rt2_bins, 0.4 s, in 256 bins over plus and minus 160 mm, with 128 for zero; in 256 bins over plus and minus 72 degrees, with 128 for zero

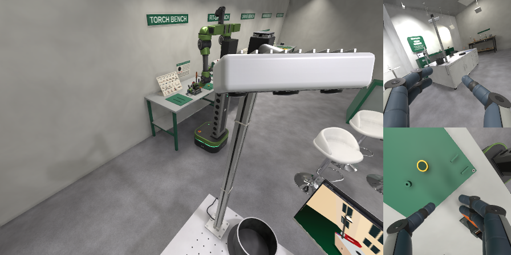R 425 -350 908, -1 3 -100, -78 63 3, 44, tips 0 -31 145, 12 30 146, -12 30 147. L 172 345 991, -67 74 7, 67 64 -39, 55, tips 0 37 145, 12 -35 146, -12 -36 146. Base. Camera -1060 1830 1866, 51 -63 -59, -77 -64 1

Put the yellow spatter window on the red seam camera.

0 126 76 93 127 127 116 165 128 128 128 128 128 128 128 128 128 128 128 128 128 128 128 143 128 128 128 128 128 128 128 128 128 128 128 128
